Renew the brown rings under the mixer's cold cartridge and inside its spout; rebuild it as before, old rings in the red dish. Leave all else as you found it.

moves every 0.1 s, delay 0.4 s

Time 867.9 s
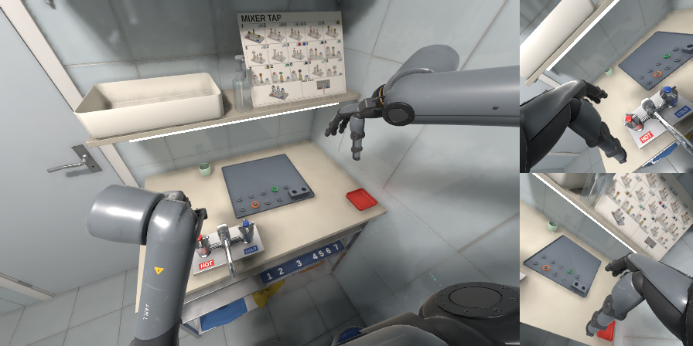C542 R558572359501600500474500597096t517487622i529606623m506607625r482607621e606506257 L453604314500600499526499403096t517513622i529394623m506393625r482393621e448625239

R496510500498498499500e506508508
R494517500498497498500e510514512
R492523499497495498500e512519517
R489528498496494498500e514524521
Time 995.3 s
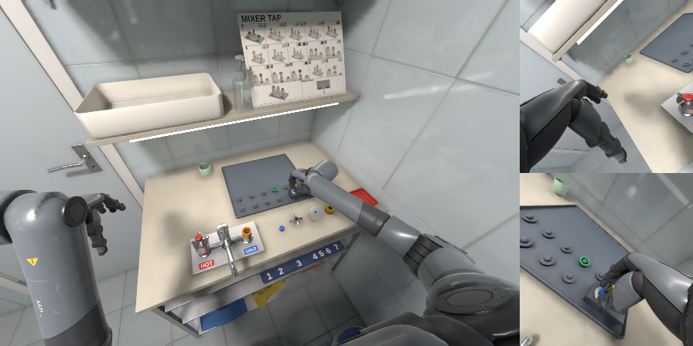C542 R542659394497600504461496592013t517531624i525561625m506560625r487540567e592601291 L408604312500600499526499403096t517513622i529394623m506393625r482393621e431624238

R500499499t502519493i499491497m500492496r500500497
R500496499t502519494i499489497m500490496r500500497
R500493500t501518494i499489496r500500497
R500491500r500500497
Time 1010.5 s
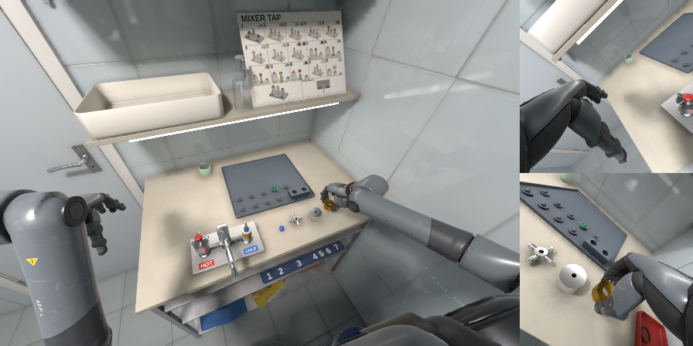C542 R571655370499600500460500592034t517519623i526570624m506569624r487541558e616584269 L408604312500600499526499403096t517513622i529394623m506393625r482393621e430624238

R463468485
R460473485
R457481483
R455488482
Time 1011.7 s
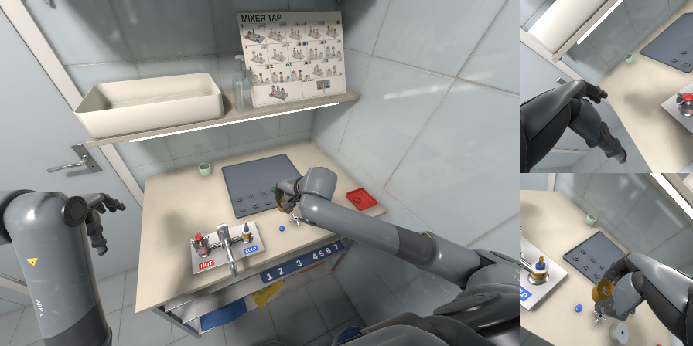C542 R517631349499600500460499592033t517519623i526570624m506569624r487542557e604595281 L408604312500600499526499403096t517513622i529394623m506393625r482393621e430624238

R466504486
R473506489
R483505493
R493502497
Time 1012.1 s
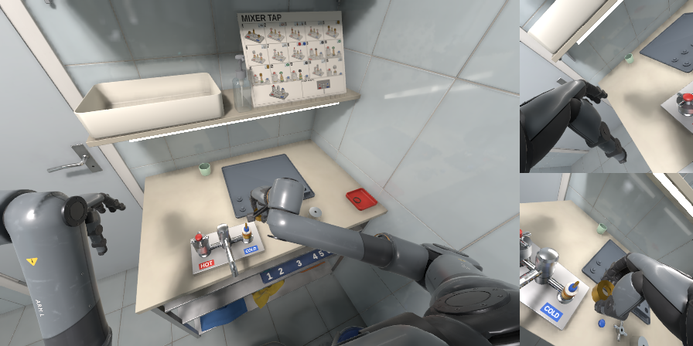C542 R498632342500600500460500592033t517519623i526570624m506569624r487542557e590604288 L408604312500600499526499403096t517513622i529394623m506393625r482393621e430624238

hold
hold
hold
hold
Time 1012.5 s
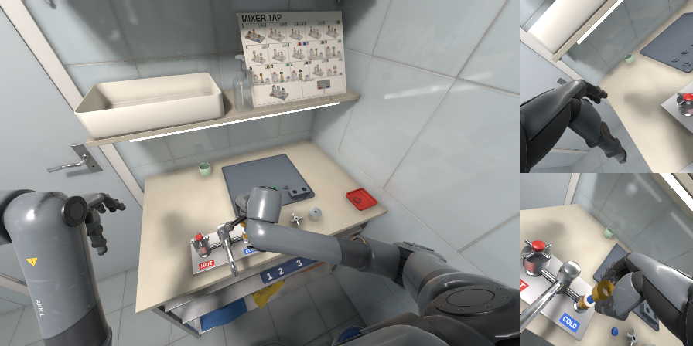C542 R489634339500600501460500592033t517519623i526570624m506569624r487542557e584607290 L408604312500600499526499403096t517513622i529394623m506393625r482393621e431624238

R499505501
R500511501
R500513501
R500513501500501500500
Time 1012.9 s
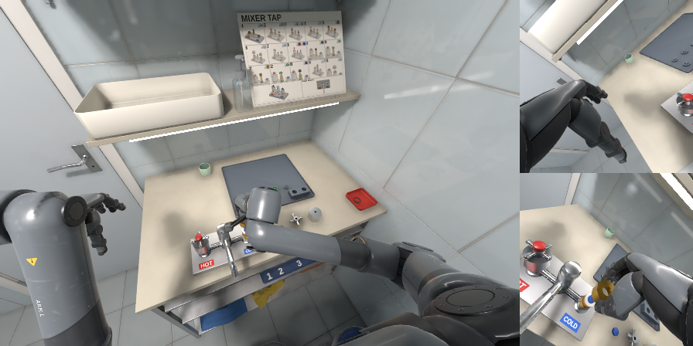C542 R489634339500600500460500592033t517519623i526570624m506569624r487542557e584607290 L408604312500600499526499403096t517513622i529394623m506393625r482393621e430624238

R500512500
R500513499
R500513499e502500498
R500512500
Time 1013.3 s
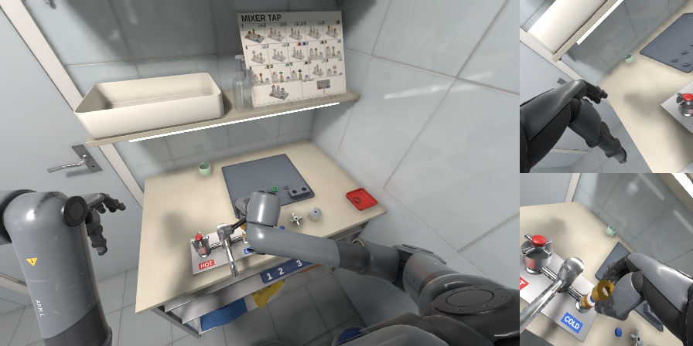C542 R489640339500600500460500592033t517519623i526570624m506569624r487542557e583608289 L408604312500600499526499403096t517513622i529394623m506393625r482393621e430624238

R500508501
R500505500
R500502500
hold
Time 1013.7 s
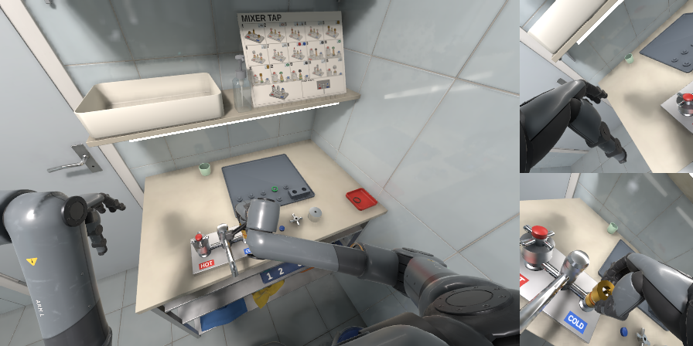C542 R489645339500600500460500592033t517519623i526570624m506569624r487542557e584609288 L408604312500600499526499403096t517513622i529394623m506393625r482393621e430624238

R499500500t506542484i498478493m500481493
hold
R499500499
R500500498
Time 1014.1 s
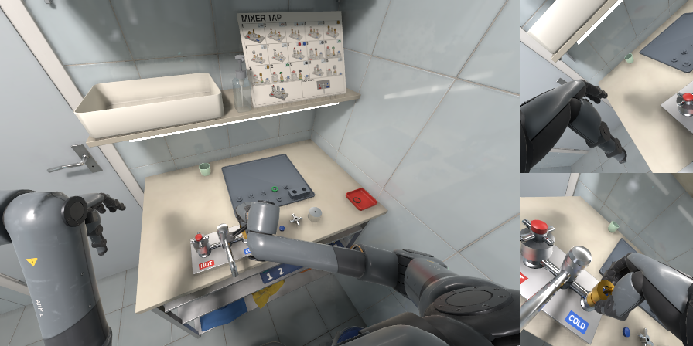C542 R489647339500600500460500592033t517519623i526570624m506569624r487542557e584609287 L408604312500600499526499403096t517513622i529394623m506393625r482393621e431624238

R501500499
R502500500
R501500501
R501501501
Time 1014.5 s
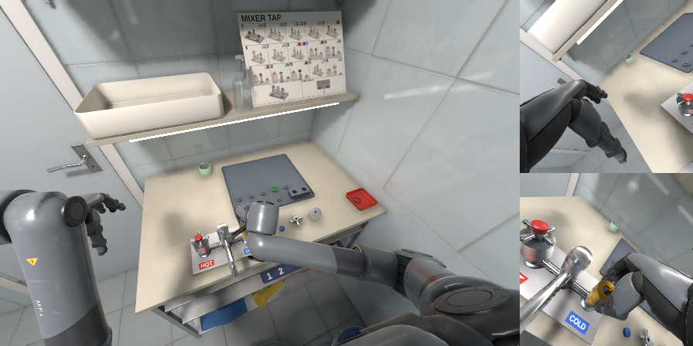C542 R489647339500600500460500592033t517519623i526570624m506569624r487542557e584609287 L408604312500600499526499403096t517513622i529394623m506393625r482393621e430624238

R500501501
R499501501
R498500500
R498500499
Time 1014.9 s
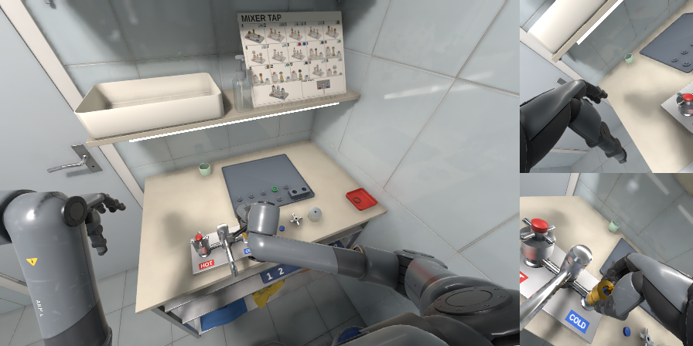C542 R489648339500600500460500592033t517519623i526570624m506569624r487542557e584609287 L408604312500600499526499403096t517513622i529394623m506393625r482393621e430624238

R499500499
R500500499
R500501499
R501501499
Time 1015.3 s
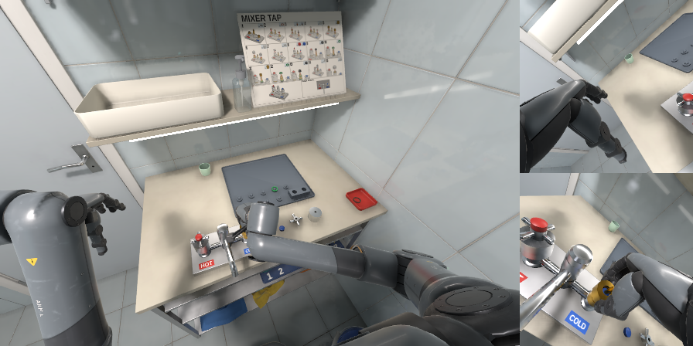C542 R489648339500600500460500592033t517519623i526570624m506569624r487542557e584609287 L408604312500600499526499403096t517513622i529394623m506393625r482393621e430624238

R500502500
R500502500
R500502500
hold
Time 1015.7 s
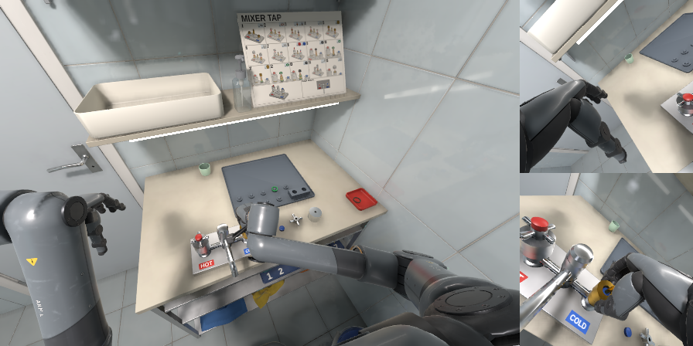C542 R489649339500600500460500592033t517519623i526570624m506569624r487542557e584609286 L408604312500600499526499403096t517513622i529394623m506393625r482393621e430624238

hold
hold
R499501499499479500500t505536488i498480494m500483494r500501499
R499501499499457500500t504532490i499483495m500485494
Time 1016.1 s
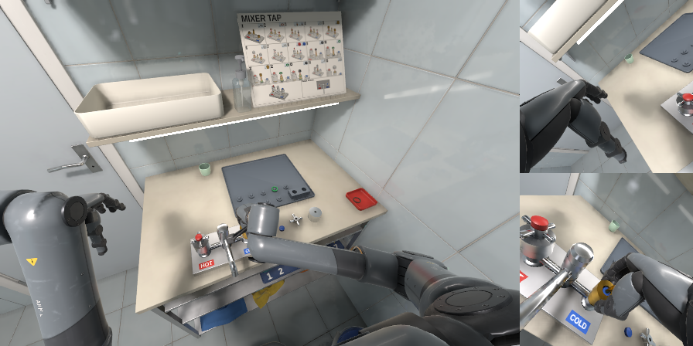C542 R489649339500600501460500592033t517519623i526570624m506569624r487542557e584609286 L408604312500600499526499403096t517513622i529394623m506393625r482393621e430624238

R500499499500449501500t504529492i499484496m500487495e527456526
R500499499500449501500t504527493i499485496
R500499499500451501500t503526494i499486496m500488496
R500499499500453500500t502524494m500489496
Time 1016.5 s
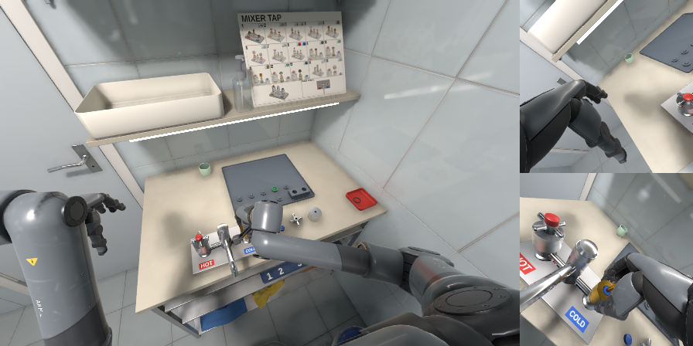C542 R489650339501600499434501575034t517519623i526570624m506569625r486543556e590603290 L408604312500600499526499403096t517513622i529394623m506393625r482393621e431624238

R501499499500454500500t502523494i499487496m500490496
R501499499500454500500
R501498499499452500500t502523495i499487497
R500498499499450500500
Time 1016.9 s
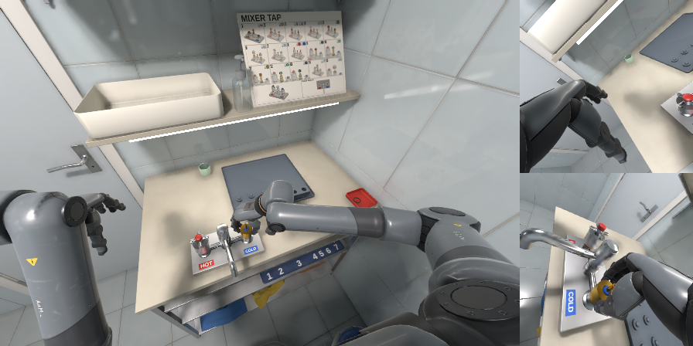C542 R489650339501600500401501510034t518519623i526570625m506569625r486543556e593584303 L408604312500600499526499403096t517513622i529394623m506393625r482393621e430624238

R500498499500449500500
R501499499500449500500
R501500499500462500500
R500502500500483500500t502522495i499488497m500490497
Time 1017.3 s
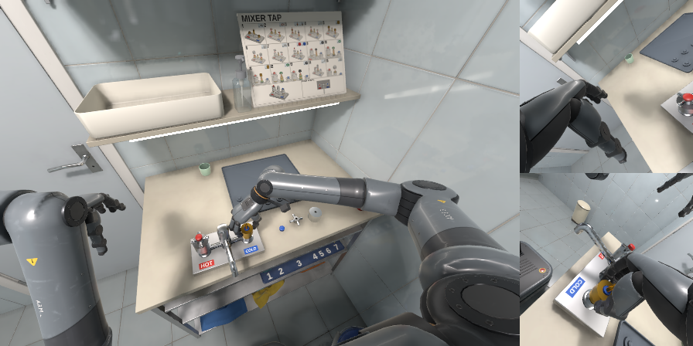C542 R490650339500600500418500442034t518519623i526570624m506569624r486543556e581580313 L408604312500600499526499403096t517513622i529394623m506393625r482393621e430624238

R501503500
R501503500
R500502500500514499500
R500502499500534499500
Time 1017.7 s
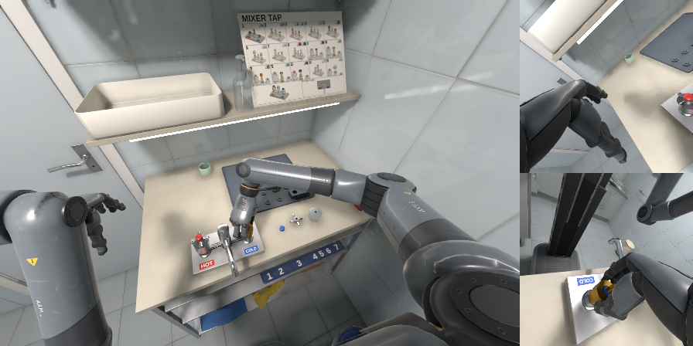C542 R490650338500600500459500409035t518518623i526570625m506569624r486543556e569581318 L409604312500600499526499403096t517513622i529394623m506393625r482393621e431624238

R501501499500546500500t502522495
R501501499500550501500m500491497e541498482
R501501500500550500500
R501501500500548500500
